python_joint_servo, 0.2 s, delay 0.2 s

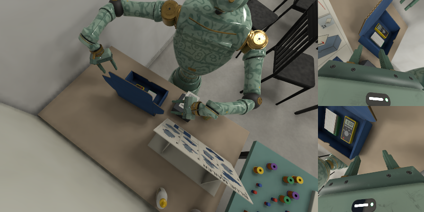R joints 68 81 -52 91 138 -108 11, 449 -467 147, 8 32 -94, 56 -80 -22, 65. L joints 74 24 -58 90 116 -80 11, 531 -23 177, 1 -77 -64, -92 -27 30, 48. Torso joints 299. Base. Camera 828 -41 897, -35 -8 -93, -38 92 7
right.servo_j([1.185, 1.420, -0.916, 1.596, 2.415, -1.893, 0.190])
right.gripper.move(0.065)
left.servo_j([1.298, 0.422, -1.010, 1.572, 2.032, -1.394, 0.196])
left.gripper.move(0.048)
torso.move(0.299)
base.move(0.000, 0.000, 0.000)

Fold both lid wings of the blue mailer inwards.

right.servo_j([1.245, 1.217, -0.806, 1.142, 2.683, -2.110, -0.443])
right.gripper.move(0.044)
left.servo_j([1.374, 0.272, -0.962, 1.251, 2.179, -1.593, -0.222])
left.gripper.move(0.041)
